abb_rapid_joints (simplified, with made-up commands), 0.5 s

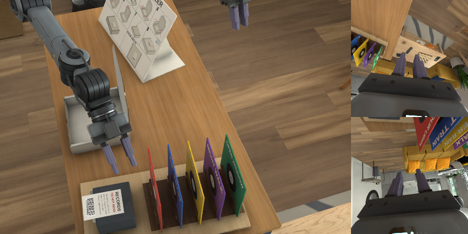R joints 13 12 -4 81 -5 -44 17, 668 -313 314, 76 -6 -64, 9 100 0, 36. L joints -10 -3 3 121 -22 -92 18, 428 227 340, 34 0 -94, 0 100 0, 23. Torso joints 770. Base. Camera 1153 -479 1181, -50 33 -80, 54 84 1
T_ROB_R: MoveAbsJ [13.3,11.8,-4.2,81.1,-4.5,-43.9,16.8], v10, fine, tool0;
T_ROB_R: g_MoveTo 35.6;
T_ROB_L: MoveAbsJ [-9.5,-2.6,3.1,121.3,-22.4,-91.9,18.2], v10, fine, tool0;
T_ROB_L: g_MoveTo 23.1;
Set_torso [770.1];
Set_base [0.0,0.0,0.0];

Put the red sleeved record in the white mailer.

T_ROB_R: MoveAbsJ [13.3,11.8,-4.2,81.1,-4.4,-43.9,16.8], v150, fine, tool0;
T_ROB_L: MoveAbsJ [-9.6,-2.7,3.1,121.3,-22.4,-91.8,18.1], v300, fine, tool0;
Set_base [40.1,142.2,-8.2];
